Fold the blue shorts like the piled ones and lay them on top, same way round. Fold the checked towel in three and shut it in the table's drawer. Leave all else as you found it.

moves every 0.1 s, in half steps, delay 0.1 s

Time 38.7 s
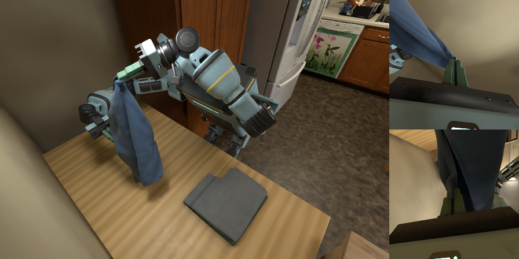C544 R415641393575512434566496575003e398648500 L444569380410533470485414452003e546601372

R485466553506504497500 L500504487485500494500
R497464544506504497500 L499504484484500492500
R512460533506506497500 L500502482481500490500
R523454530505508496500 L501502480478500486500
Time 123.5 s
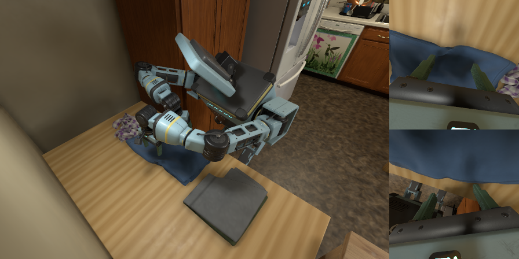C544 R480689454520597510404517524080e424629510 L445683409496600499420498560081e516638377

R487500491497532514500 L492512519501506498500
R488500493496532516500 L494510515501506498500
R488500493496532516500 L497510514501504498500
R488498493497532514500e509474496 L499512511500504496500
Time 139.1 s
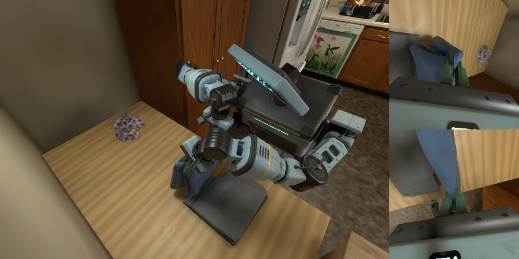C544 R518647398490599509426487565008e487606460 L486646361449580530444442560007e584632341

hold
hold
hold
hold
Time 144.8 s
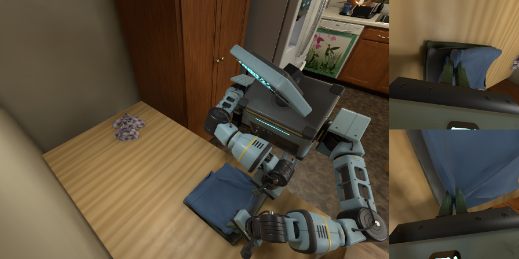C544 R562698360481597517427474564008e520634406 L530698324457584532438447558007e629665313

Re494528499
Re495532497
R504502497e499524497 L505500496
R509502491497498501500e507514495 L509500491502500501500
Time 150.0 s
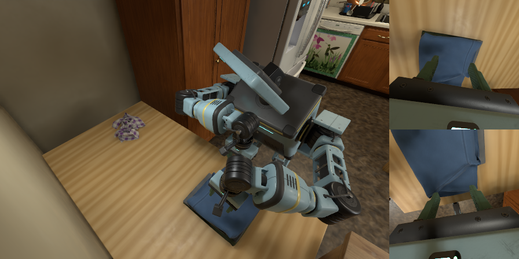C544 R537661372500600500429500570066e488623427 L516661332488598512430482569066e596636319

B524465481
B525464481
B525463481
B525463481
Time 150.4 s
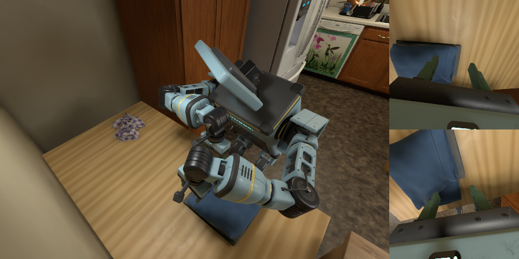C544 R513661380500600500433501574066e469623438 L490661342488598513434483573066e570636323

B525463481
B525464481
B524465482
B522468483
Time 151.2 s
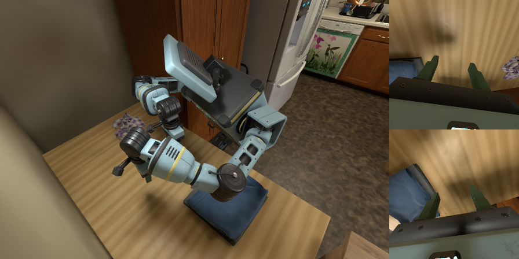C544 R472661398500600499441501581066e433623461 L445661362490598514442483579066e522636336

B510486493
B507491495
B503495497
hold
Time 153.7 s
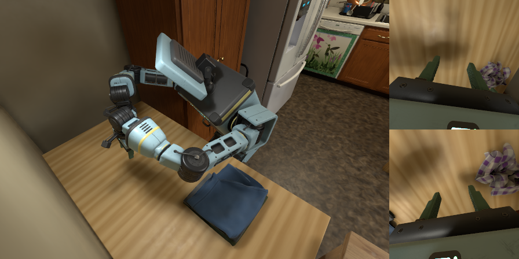C544 R414671438501600500432501574061e408633513 L419668395481598509434481573061e494637355

R422514554501496503500 L475510543498494504500
R424514555500496500500e504510548 L476510542498494504500
R423514556500494500500e505504541 L475510543498496504500
R424514555501494503500 L474510545498496504500
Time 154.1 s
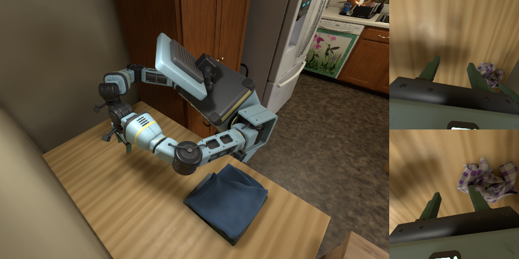C544 R397674450501600500430501571061e408637524 L414670405477597507432479570061e489637362

R422514554501494503500 L474508545498494504500
R421516555 L475510543500494504500
R425514553500496500500 L476510542500494504500
R441512543500494500500 L480508533498494504500
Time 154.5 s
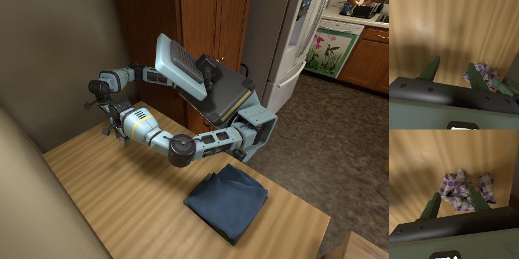C544 R379677462500600500427500568061e409639531 L408672415475597505430478567061e484637371

R458508532 L485506524
R477504517 L493502512
hold
L500500500
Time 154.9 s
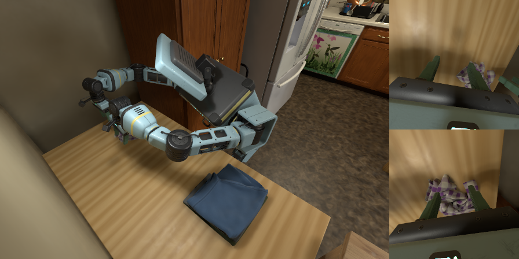C544 R370679469501600499425501566061e409641533 L404673420473596503428478566061e482637377

hold
hold
hold
R499510511502496501495
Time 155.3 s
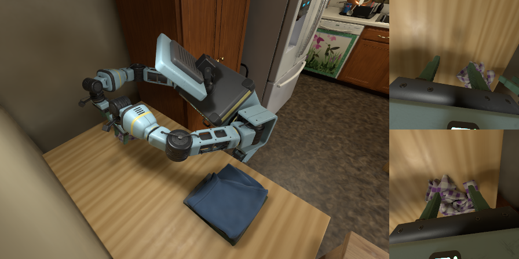C544 R370679469500600500425500566061e409641533 L404673420473596503428478566061e482637377

R499524524502494501500
R499540536500492500495e509510534
R501548541500490500500
R501552537500490500495
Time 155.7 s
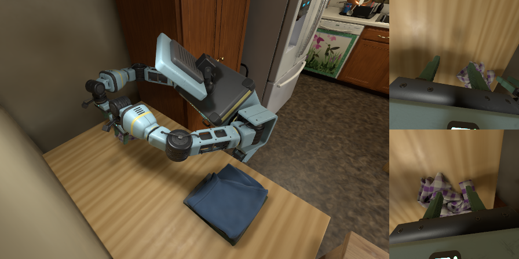C544 R369685475500600500422500562051e410642537 L404673420473596503428478566061e482637377

R502558530500490500500
R501558523500490500495
R501558519500490500500
R502560513500494500495
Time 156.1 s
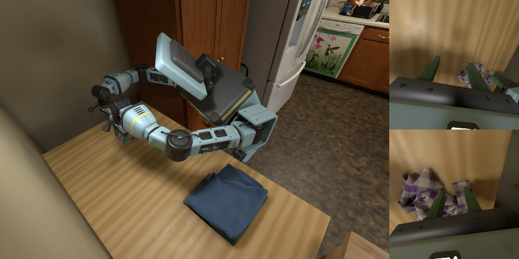C544 R370698481500600500417500556041e413647544 L404674420473596503428478566061e482637376

R503562508
R503550504500500500497
R501536503
R499518502
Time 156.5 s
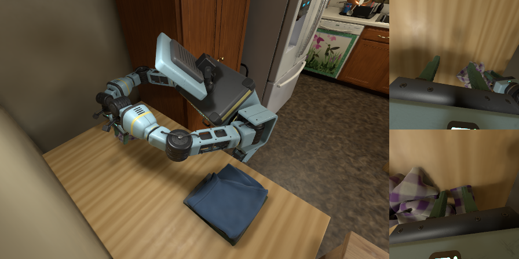C544 R370710482500600500416500555033e413652546 L404673420473596503428478566061e482637376

hold
R500510500
hold
R502510501501500498496
hold
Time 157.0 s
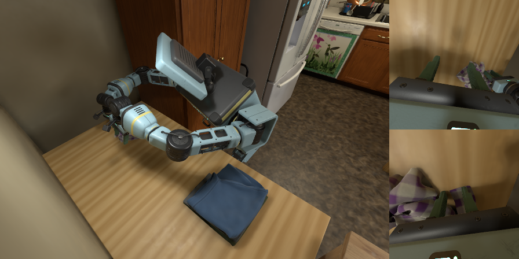C544 R370710482499600501416499555033e413652546 L405673420473596503428478566061e482637377

R502510501499500497496
hold
R503510499499500497496
hold
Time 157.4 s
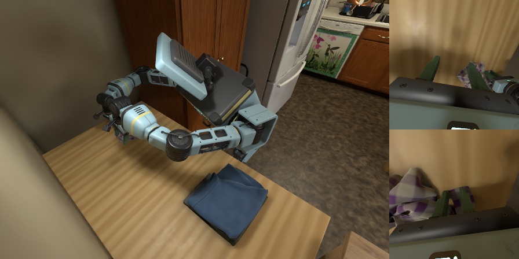C544 R370710483499600501416498555022e413652546 L405673420473596503428478566061e482637377

R503510499499500497496
hold
R503510499499500497496
hold
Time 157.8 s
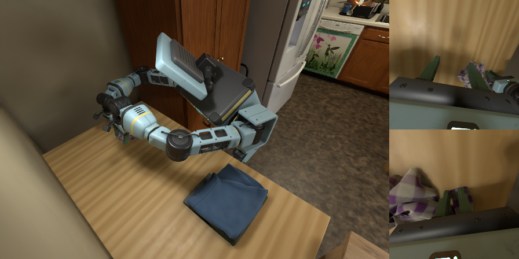C544 R370710483499600501416498555016e413652546 L405673420473596503428478566061e482637377

R503510499499500497496
hold
R503510499499500497497
hold
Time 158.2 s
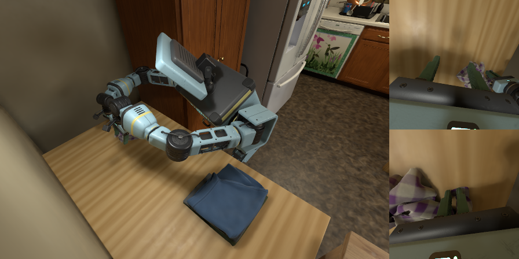C544 R370710483499600501416499555010e413652546 L405673420473596503428478566061e482637377

R503510499499500497497
hold
R499510502500500500497
Re501494503
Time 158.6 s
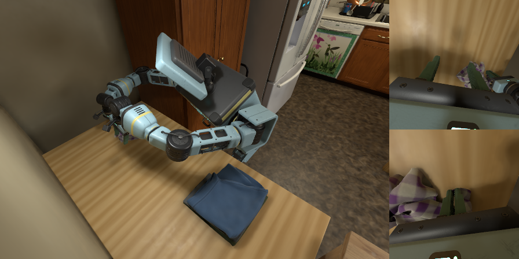C544 R370710482500600500416500555002e413652546 L405673420473596503428478566061e482637377

hold
hold
hold
R500492500501500498504 L508496493
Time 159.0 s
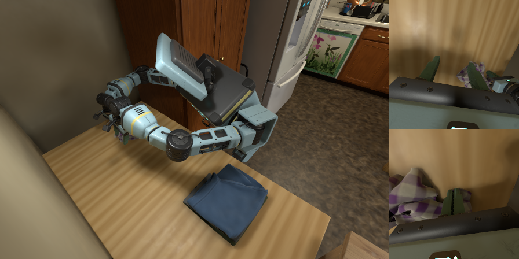C544 R370710482499600500416499554002e413651546 L405673420473596503428478566061e482637377

R502470496 L519492485
R503442490500502500500 L532486478
R506424489 L541482474
R507422488 L542482472
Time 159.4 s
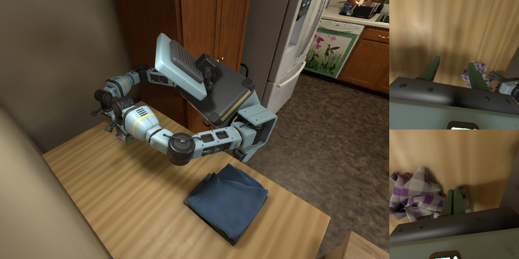C544 R370701481500600500417499555002e413649545 L410671417473596503428477566061e484636371

R505426487498500499500 L538486475502498501500
R504430484495502502500 L534490478506492501500
R503434481493502505500e501474498 L534494479511484501500
R504436480489502508500e503474504 L532494483515478501500
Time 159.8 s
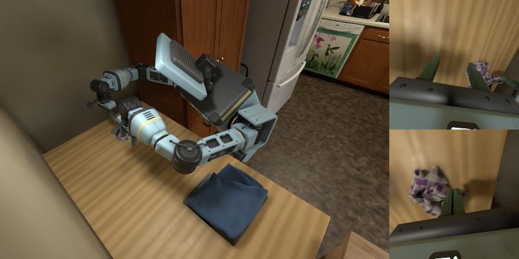C544 R371685478498600498417500556002e413645544 L418668411471596505426475562061e489636362

R504434480486502509500 L530494482520476501500
R504436480485502510500 L530496482521474502500
R503434477485502510500 L528494481520474501500
R504436475488502510500 L527496483520474501500
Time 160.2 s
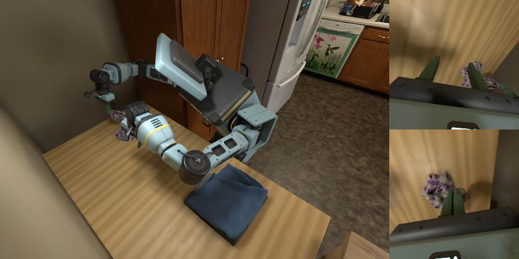C544 R373671474491599488418499557002e413640545 L425667408468594513416465542061e496639353

R504436475488502510500 L527494483521474502500
R505438473485502510500 L528494481520474501500
R505438473485502510500e504476500 L527494483520474501500
R506438472485502510500 L526496484520476501500
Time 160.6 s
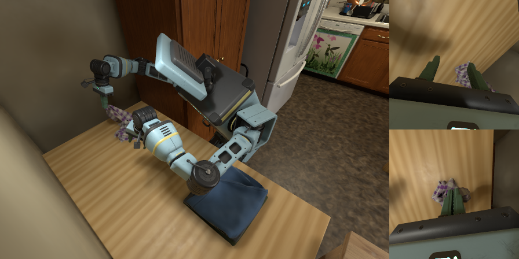C544 R374657468483596478419499558002e413636544 L431666404463591520411459519061e503642345

R506436472485502510500 L527496483520476501500
R507438470487502511500 L525496482521474502500
R505438469487502511500 L525494484520474504500
R506440467485502510500 L525496484519474503500
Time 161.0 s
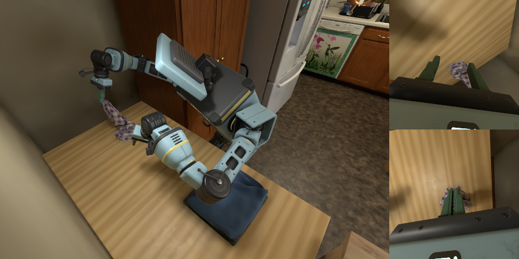C544 R375643462475592469419498559002e414631542 L437665400456586526410456495061e512646338

R508442468485502510500 L525496484520474501500
R508440468487502511500 L524496485520474501500e542508477
R507442465487502511500 L522496484520476501500
R508442463485502510500 L522496484520476501500
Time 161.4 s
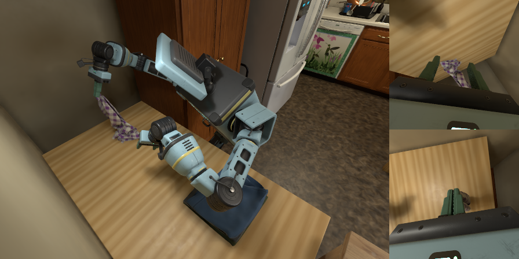C544 R377630455467586460420498561002e413627538 L442664397449581529415457470061e520649333

R508444463485502510500 L522496484521474502500
R508444463485502510500e503474481 L520496483520474504500
R511444463487502511500 L520496483519474503500
R512444461487502511500 L519496485520474501500
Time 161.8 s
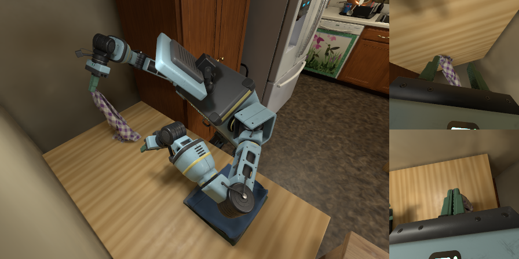C544 R379617447460578452422499562002e413622533 L447663393441575530424461448061e529652329

R510446460485502510500 L519498485520474501500
R508448459485502510500 L516498486519476503500
R511448458485502510500 L516496486519476503500
R512450456485502510500 L516496486521474502500
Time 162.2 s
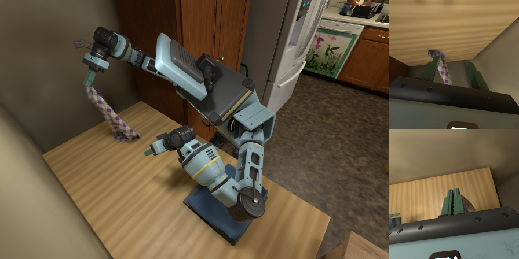C544 R381605438454569445423499563002e414617528 L451662390434570529437469429061e538654326

R512450456486502513500e507476474 L515498488521474502500
R513452455487502511500e509476475 L513498489520474501500
R513452455485502510500 L513498489520474501500
R513454455485502510500 L511498488519474503500
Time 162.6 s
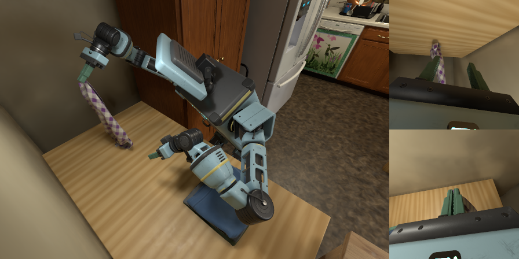C544 R384595428448559439424499565002e415612521 L454661388427564525453480414061e544656325

R514456453487502511500 L511498488519474503500e527500496
R515456451487502511500 L511498488520474504500
R515458451485502510500 L510498489519476503500
R512468461488502510500 L506498492515480501500
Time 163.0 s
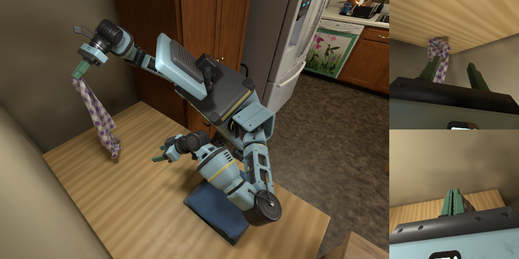C544 R387585417443549434425500566002e417608514 L457661385421559519472493404061e550657324

R508478472492502507500 L503498495511486501500
R503488486 L501500498506492501500
hold
hold
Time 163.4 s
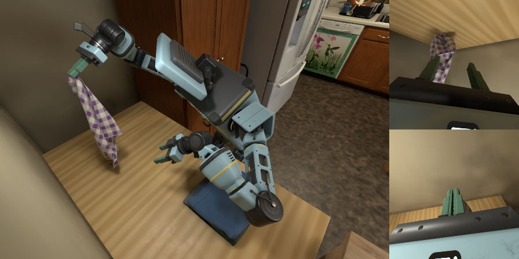C544 R389581412440543432425500566002e418606509 L457661384419557516481500402061e552658324

hold
hold
hold
hold
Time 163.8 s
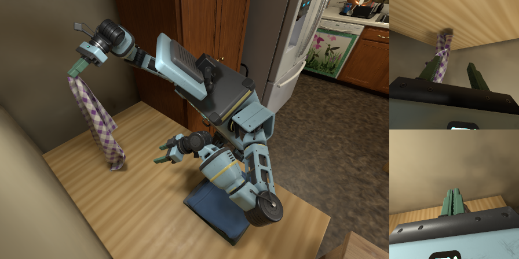C544 R389581412440543432425500566002e418606509 L457661384419557516481500402061e552658324

hold
hold
hold
hold
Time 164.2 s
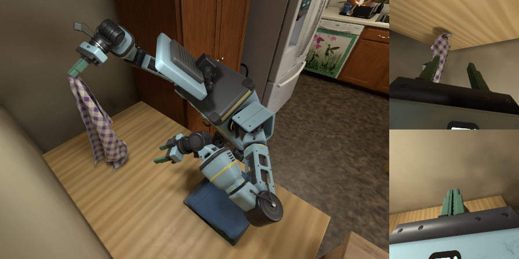C544 R389581412440543432425500566002e418606509 L457661384419557516481500402061e552658324

hold
hold
hold
hold
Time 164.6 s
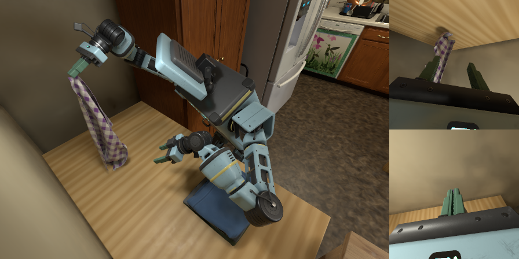C544 R389581412440543432425500566002e418606509 L457661384419557516481500402061e552658324

hold
hold
hold
hold
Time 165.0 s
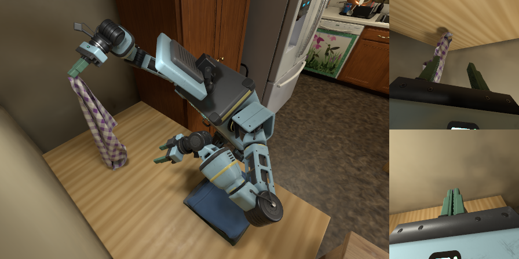C544 R389581412440543432425500566002e418606509 L457661384419557516481500402061e552658324

hold
hold
hold
hold
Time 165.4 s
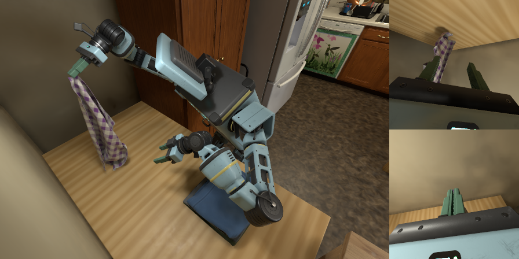C544 R389581412440543432425500566002e418606509 L457661384419557516481500402061e552658324

hold
hold
hold
hold
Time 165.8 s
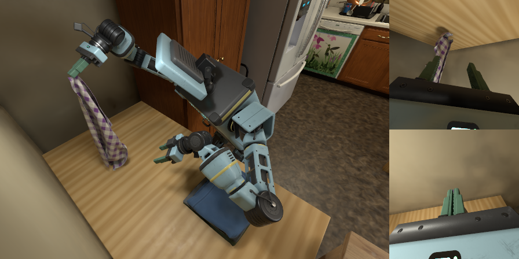C544 R389581412440543432425500566002e418606509 L457661384419557516481500402061e552658324

hold
hold
hold
hold
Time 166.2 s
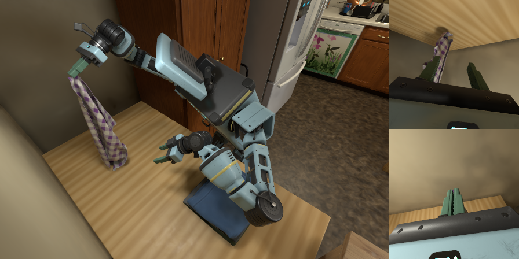C544 R389581412440543432425500566002e418606509 L457661384419557516481500402061e552658324

hold
hold
hold
hold
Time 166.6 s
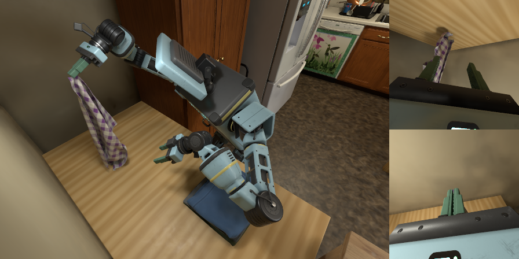C544 R389581412440543432425500566002e418606509 L457661384419557516481500402061e552658324

hold
hold
hold
hold
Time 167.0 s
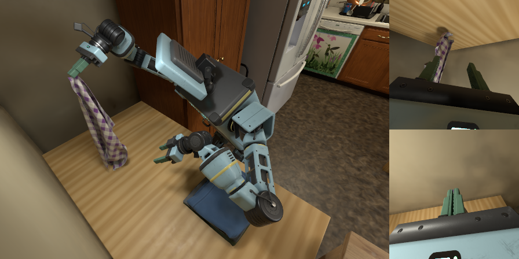C544 R389581412440543432425500566002e418606509 L457661384419557516481500402061e552658324

hold
hold
hold
hold
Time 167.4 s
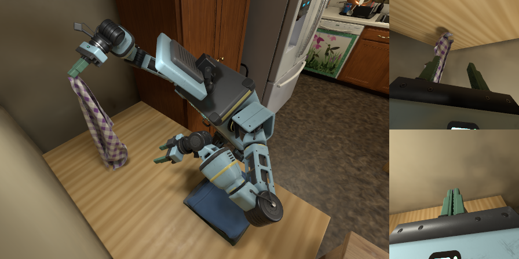C544 R389581412440543432425500566002e418606509 L457661384419557516481500402061e552658324

hold
hold
hold
hold
